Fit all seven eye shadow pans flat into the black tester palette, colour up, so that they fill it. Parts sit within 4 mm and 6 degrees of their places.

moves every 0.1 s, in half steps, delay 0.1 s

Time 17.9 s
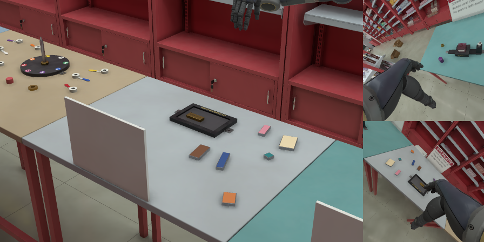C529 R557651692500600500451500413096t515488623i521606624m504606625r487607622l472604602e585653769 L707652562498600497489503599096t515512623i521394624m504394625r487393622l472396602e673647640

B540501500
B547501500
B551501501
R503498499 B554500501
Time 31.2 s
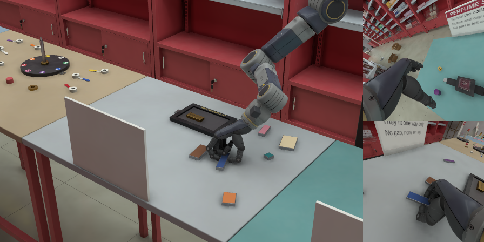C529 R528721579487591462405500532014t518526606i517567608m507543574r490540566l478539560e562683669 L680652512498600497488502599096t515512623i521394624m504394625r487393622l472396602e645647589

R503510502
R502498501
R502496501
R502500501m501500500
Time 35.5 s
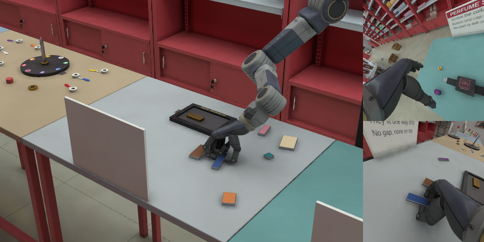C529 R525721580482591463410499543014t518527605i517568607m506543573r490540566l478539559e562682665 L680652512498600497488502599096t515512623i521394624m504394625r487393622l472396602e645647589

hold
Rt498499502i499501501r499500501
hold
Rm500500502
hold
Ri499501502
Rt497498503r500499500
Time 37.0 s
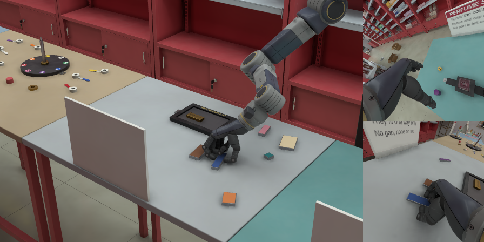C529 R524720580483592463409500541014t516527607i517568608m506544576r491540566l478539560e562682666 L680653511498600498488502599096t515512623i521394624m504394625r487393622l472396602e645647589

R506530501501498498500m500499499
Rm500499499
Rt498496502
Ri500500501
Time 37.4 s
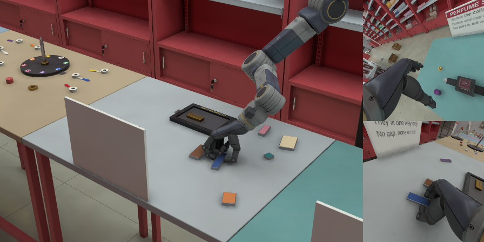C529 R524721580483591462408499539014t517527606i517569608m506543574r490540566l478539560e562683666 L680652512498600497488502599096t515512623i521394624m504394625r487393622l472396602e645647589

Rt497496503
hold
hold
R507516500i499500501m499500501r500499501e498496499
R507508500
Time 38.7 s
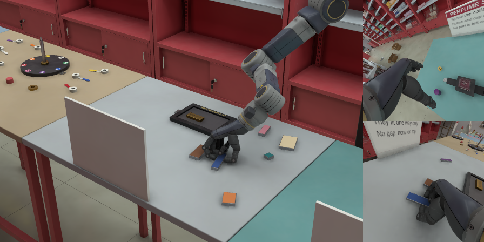C529 R524721580484591462408500539014t517527606i517568607m506544573r490540566l478539560e562682666 L680652512498600497488502599096t515512623i521394624m504394625r487393622l472396602e645647589

hold
Rt497495503i499500502r500500501
hold
Rt497495502
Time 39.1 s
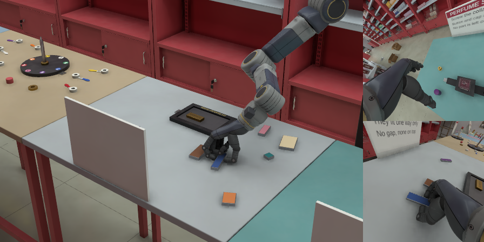C529 R524721580484591462408500539014t517526605i517567607m507544574r490540566l478539560e562682666 L680652512498600497488502599096t515512623i521394624m504394625r487393622l472396602e645647589

hold
Rm499499502
R507528500502498497500t497496502i499501502
R504514500t497496501
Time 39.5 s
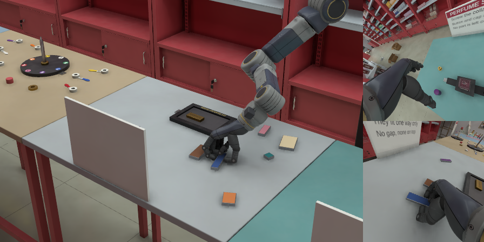C529 R524721580483591463408499539014t517526605i517567607m506543574r490540566l478539560e562682666 L680652512498600497488502599096t515512623i521394624m504394625r487393622l472396602e645647589

R503498499t497497501
R502490497t498498500i499502502m500501501
R501486494
R500486493t502502501i500501500m500501499
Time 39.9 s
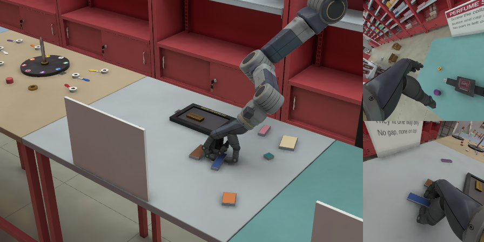C529 R524720579485592464408501538018t515523606i517568609m506543575r490540566l478539560e561682665 L679653511498600498488502599096t515512623i521394624m504394625r487393622l472396602e646647589

R498490492t502503501i500499499
Ri500499498
R501500498500500500500
R502500501t501501500
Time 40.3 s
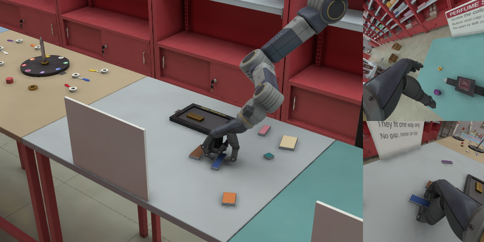C529 R524718577485592463408501538015t516526607i517568608m506544574r490540566l478539560e561681664 L680652512498600497488502599096t515512623i521394624m504394625r487393622l472396602e645647589

hold
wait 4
Rt500503500i500496500
Rt500504500i501495500
Ri501495500
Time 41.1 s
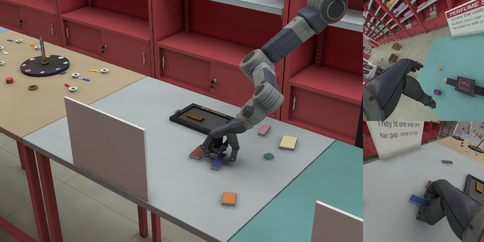C529 R524718577485592463408501538012t517528607i517566608m506544574r490540566l478539560e561681664 L680652511498600498488502599096t515512623i521394624m504394625r487393622l472396602e645647589

Rt500503500i501495500
Rt500501500i500497500
Rt500500499i500498499r500500499
Rt500502497i500496497m500500497r500500497l501500498
Rt501504497i501495497
R502496501t500505498i501494498m500500497r500500497l501500497
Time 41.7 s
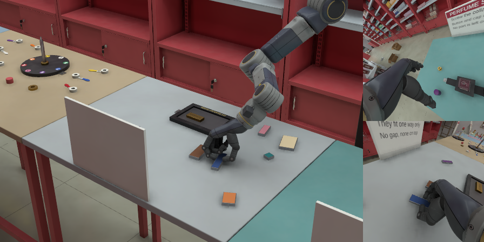C529 R524718577485592463408501538009t517529607i518563608m506544573r490540565l479539559e561681664 L680652511498600498488502599096t515512623i521394624m504394625r487393622l472396602e645647589

R501484503t500505498m500500497r500500497
R498468511500494500500i501493497m500500497r500500497l501500497e487488511
R488458535500480500500m500500497r500500497e482490550
R479458562500464500500e488498591
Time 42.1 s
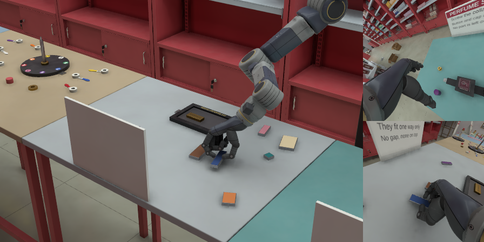C529 R523716578485592463407501538009t518530607i518563608m506544570r490540562l479539556e560679665 L680652511498600498488502599096t515512623i521394624m504394625r487393622l472396602e645647589

R471472585498450499500m501500497r500501497l500500498e503506625
R465490598498442499500e518504638
R465498602500440500500m500500497r500501498l500501498e527494635
R465500602500438500500e528480621
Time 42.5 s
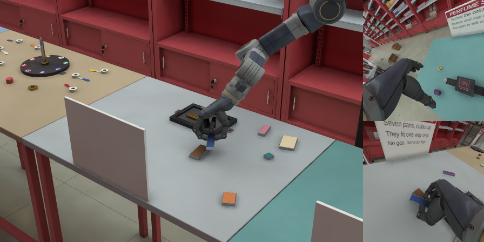C529 R517710595500592460400501503009t518529607i518563608m507544566r490541558l479539553e560680690 L680652512498600498488502599096t515512623i521394624m504394625r487393622l472396602e645647589

R464498600500440500500m500501498r499501498l500501499e522466604
R463498597500442500500
R464498595500442500500
R466496592498444499500r500502499l500501499
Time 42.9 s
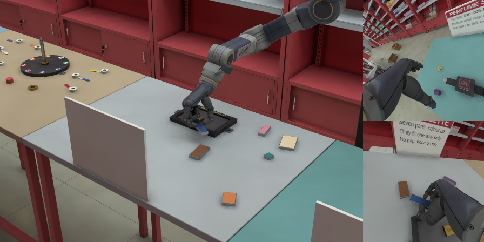C529 R510710616517592464408502460009t518529607i518563608m507544563r490541557l479541552e565674713 L680652512498600498488502599096t515512623i521394624m504394625r487393622l472396602e645647589

R472496583498448499500
R478500573498454499500
R485506549500466500500
R495514525499480502500
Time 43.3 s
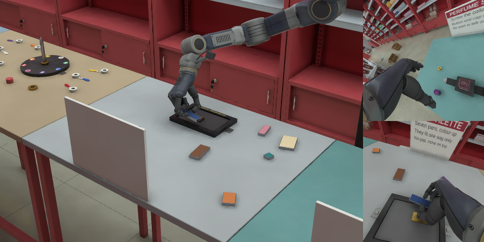C529 R504710633529591471427502432009t518529607i518563608m507545563r490543556l478542551e566669718 L679652512498600497488502599096t515512623i521394624m504394625r487393622l472396602e645647589

R502514508
hold
hold
hold
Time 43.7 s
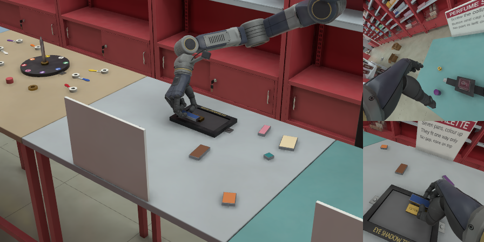C529 R503713638532591474436501423009t518529607i518563608m507545563r490543556l478542551e565670717 L680652512498600498488502599096t515512623i521394624m504394625r487393622l472396602e646647589

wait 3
R500498500500496500500
R500502500503492499500
R500506500
R502506501500498500500
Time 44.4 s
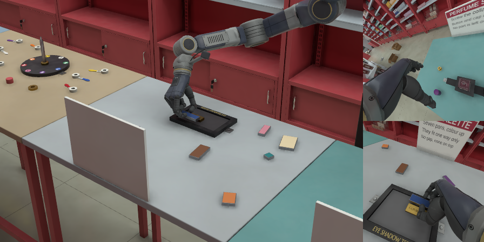C529 R502713638533591476439502421009t518529607i518563608m507545563r490543556l478542551e564670716 L680652512498600497488502599096t515512623i521394624m504394625r487393622l472396602e645647589

R505504503
R506500506
R505500503
hold
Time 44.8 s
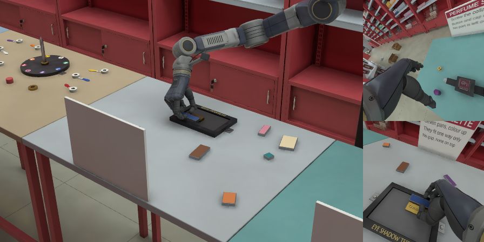C529 R502714639533591477439502421009t518530607i518563608m507545563r490543556l478542551e564670715 L680652512498600497488502599096t515512623i521394624m504394625r487393622l472396602e645647589

R503504502
R502506501
R499504502
R497500501
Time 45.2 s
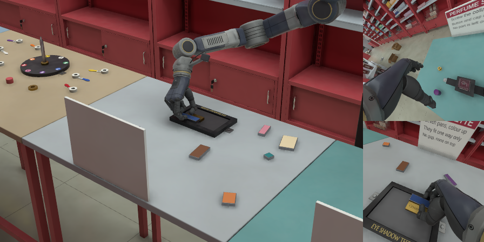C529 R502715639533591477439502421009t518530607i518563608m507545563r490543556l478542551e564671715 L680652512498600498488502599096t515512623i521394624m504394625r487393622l472396602e645647589

hold
R500498500
hold
Rt498505498
hold
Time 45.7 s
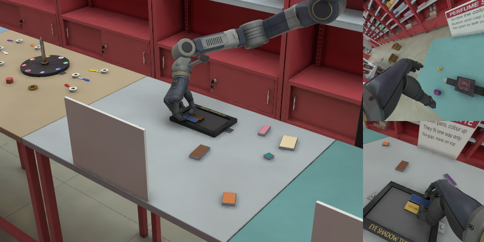C529 R502716639534591477439502421009t518529607i518563608m507545563r490543556l478542551e564671715 L680652512498600497488502599096t515512623i521394624m504394625r487393622l472396602e645647589

hold
hold
Rt500503498i501497498
R502498501500502500500t500500499i500500501
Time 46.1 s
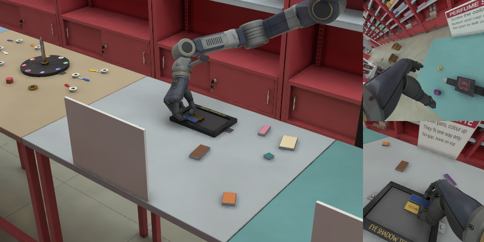C529 R502716639533591477439502421009t518529607i518562608m507545563r490543556l478542551e564671715 L680652512498600497488502599096t515512623i521394624m504394625r487393622l472396602e645647589

Rt500498500i500502500
R502494501t499497501i499503500
R507482497t499496500i499505499m500500502r500499501l500499501e497490505
R515472490499502502500t500499499m500499506r500499502e498486511
